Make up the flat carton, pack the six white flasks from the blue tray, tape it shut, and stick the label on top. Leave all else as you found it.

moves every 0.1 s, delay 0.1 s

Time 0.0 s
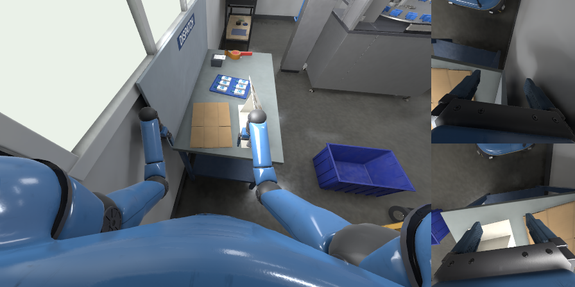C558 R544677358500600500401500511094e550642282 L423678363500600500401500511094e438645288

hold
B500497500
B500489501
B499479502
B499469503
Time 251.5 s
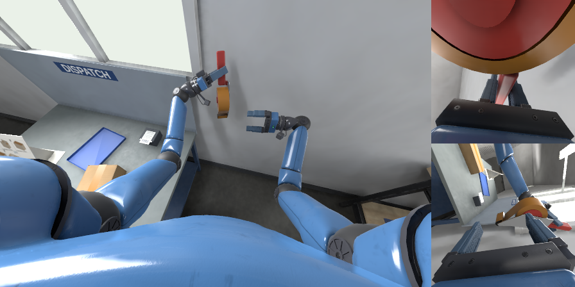C558 R536632364403514519486401503093e567642279 L510588401588460525494543590026e451632309

B503499500
hold
hold
hold
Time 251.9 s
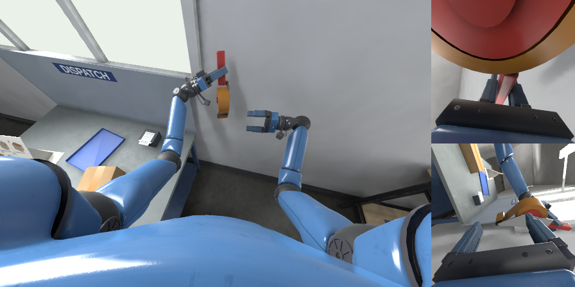C558 R536632365403514519486401503093e567642280 L510588401588460525494543590026e451632309

hold
hold
R507515491 L487518495488494498500
R514530481 L472536489477488497500
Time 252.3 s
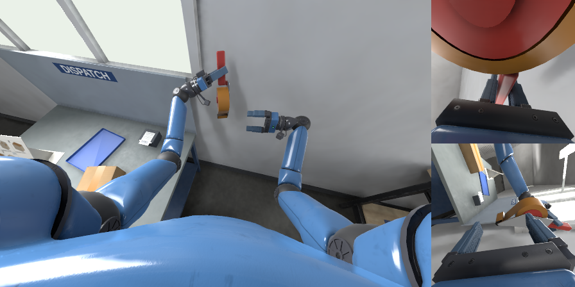C558 R536632365403514519486401503093e567643280 L510588401588460525494543590026e451632309

R515534475 L464540483474486495500
R515532474 L464536481474485493500
R515534476 L464538481473484492500
R515535478 L464540483473484492500
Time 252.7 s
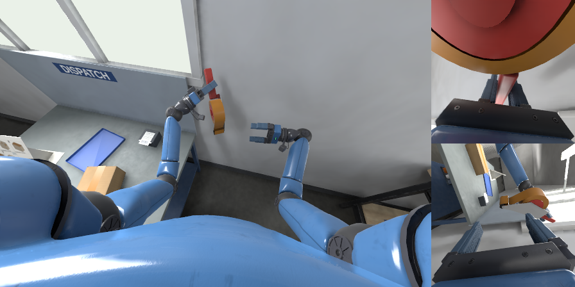C558 R542646356403514519486401503093e568646272 L496605395578469555482573566026e448646287

R516535479 L464541484474483491500
R516535479 L464541484475483491500
R515535478 L464542483475483490500
R514532479 L464543482475482490500
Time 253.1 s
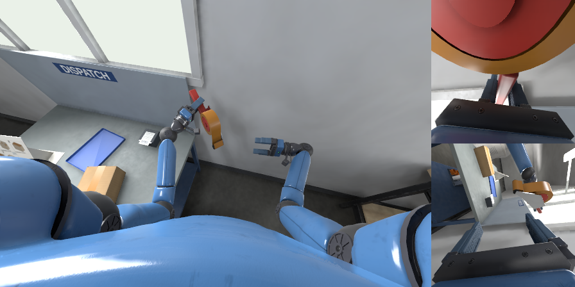C558 R549662346403514519487401503093e567649265 L480623387557488581480594528026e446653263

R508519486 L465544480476482490500
R502505495 L466545480476482491500
R500500500 L466547481475481491500
R500500501 L466548481475480491500
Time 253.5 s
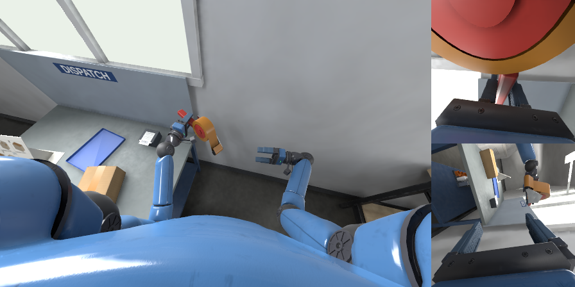C558 R553671340403514519487401502093e568649263 L464643379533513594491599489026e446653247

L466548479475479491500
L466547477475477491500
L465545476475476491500
L465544474475475491500
